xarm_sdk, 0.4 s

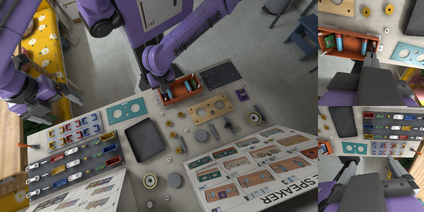R 335 -483 286, 0 0 -100, 0 -100 0, 94. L 360 -163 88, 0 0 -100, -22 -98 0, 4. Base. Camera 643 -291 685, -36 11 -93, 54 83 -11
right.set_servo_cartesian([334.6, -482.8, 286.0, 180.0, 0.0, 0.0])
right.set_gripper_position(850)
left.set_servo_cartesian([359.8, -163.1, 87.9, -179.7, 0.0, -12.7])
left.set_gripper_position(39)
base.move(0.0, 0.0, 0.0)

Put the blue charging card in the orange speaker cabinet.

right.set_servo_cartesian([334.5, -482.5, 286.1, 180.0, 0.0, 0.0])
left.set_servo_cartesian([359.9, -163.2, 64.7, -180.0, -0.2, -12.7])
left.set_gripper_position(0)
